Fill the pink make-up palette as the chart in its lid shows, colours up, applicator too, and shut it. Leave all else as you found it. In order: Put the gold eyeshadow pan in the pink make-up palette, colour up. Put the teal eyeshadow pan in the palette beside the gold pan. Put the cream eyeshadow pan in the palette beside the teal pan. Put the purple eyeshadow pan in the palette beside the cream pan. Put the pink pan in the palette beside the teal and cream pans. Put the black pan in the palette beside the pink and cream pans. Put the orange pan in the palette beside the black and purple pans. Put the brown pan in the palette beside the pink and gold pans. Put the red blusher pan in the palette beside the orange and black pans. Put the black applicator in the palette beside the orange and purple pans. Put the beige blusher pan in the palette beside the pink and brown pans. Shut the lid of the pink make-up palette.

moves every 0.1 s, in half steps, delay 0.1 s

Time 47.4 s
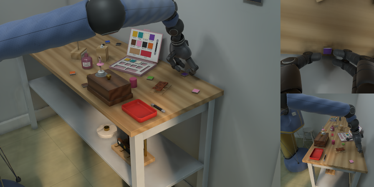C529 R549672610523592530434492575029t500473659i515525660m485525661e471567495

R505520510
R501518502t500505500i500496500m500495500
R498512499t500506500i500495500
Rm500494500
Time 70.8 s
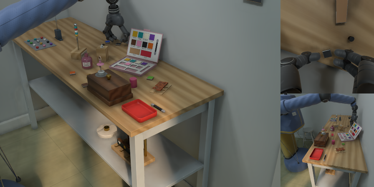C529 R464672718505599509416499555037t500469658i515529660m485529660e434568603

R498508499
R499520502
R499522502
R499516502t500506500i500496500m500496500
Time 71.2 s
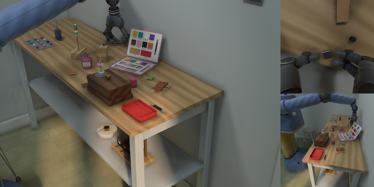C529 R464674718505599509416499555037t500469658i515529660m485529660e434569604

R498508499t500507500i500488500m500488500
Rt500507500
Rt500499500i500500499m500500499
R498498499t500501499i500502499m500502499
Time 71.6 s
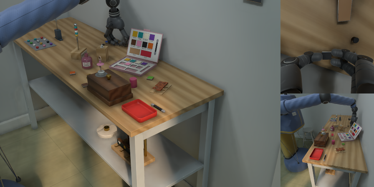C529 R464676718505599509416499555022t500475659i515520660m485520660e434571604

Rt500503498i500502499m500502499
Rt500505499i500498500m500498500
Rt500502501i500498501
Ri500500501m500500501
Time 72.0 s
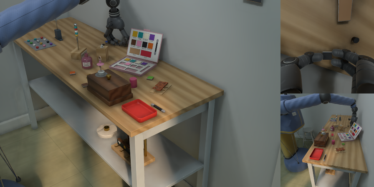C529 R464677718505599509416499555022t500477658i515522660m485522660e434571604

Rt500501500m500499500
Rt500503499i500498499m500498499
R498498499t500502499
R498492499t500503499i500497499
R499486498t500504499i500497499m500497499
R498476493503502497500t500504498m500497499
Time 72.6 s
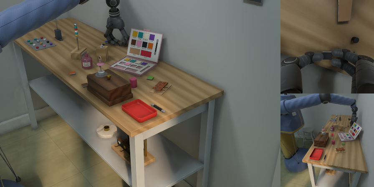C529 R464676718505599509416499555021t500478658i515521660m485521660e434571604

R499466483506502493500t500505498i500496499
R500452465513502491500m500496499e548460429
R501444446519502487500i500496498
R501440434523502484500
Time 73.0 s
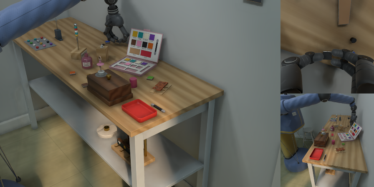C529 R465668713511598516417501556020t500478659i515521660m485521660e443561589

R499446427526502483500t500505497
R500450421528502481500e561460364
R504450409531502480500e551454355
R508456396529502479500e548468352
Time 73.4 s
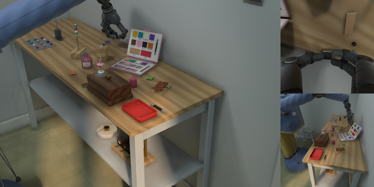C529 R466659700523592531418501557020t500478659i515521660m485521660e454554568

R521478385521504485500e545492361
R536502385509504492500e538506380
R545520390491504508500e527512410
R547528397475506520500e516510440
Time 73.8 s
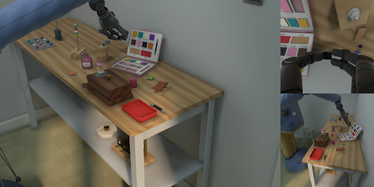C529 R470654677534583544420502559020t500478659i515521660m485521660e462549538

R547530403467504528500e509508469
R544530407464502531500e505508489
R539528416464502529500
R534530427470502524500
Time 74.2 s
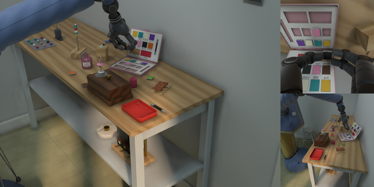C529 R480661655520594526421500561020t500478659i515521660m485521660e465550528

R528528441476500518500
R522524452481500513500
R516520465487500509500
R509516478
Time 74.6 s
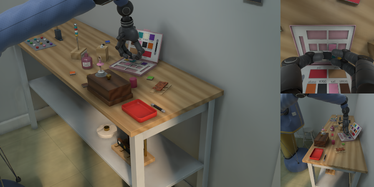C529 R486667641506599510421499562020t500478659i515521660m485521660e466553528

R504510487
R500502494498502499500
hold
R498498501498500499500
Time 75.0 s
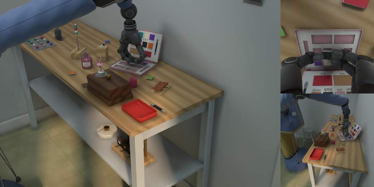C529 R488670638504600507422499562020t500478659i515521660m485521660e466555528

hold
hold
hold
hold
hold
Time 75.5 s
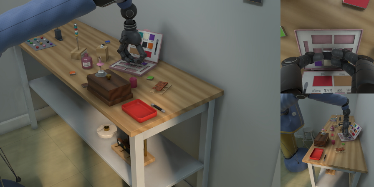C529 R488670638505600506422500562020t500478659i515521660m485521660e466554529

hold
hold
R498496501
Rm500497499
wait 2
R496508501500492500500e501504502
R496518501500486500500e503508505
R496518501
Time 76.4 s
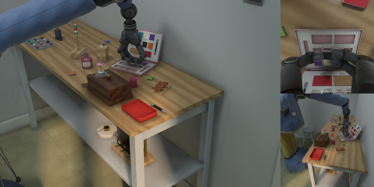C529 R488672638504600506419500559020t500478658i515521660m485521660e466554529

R498508501500496500500
R498500501
R498498501
hold
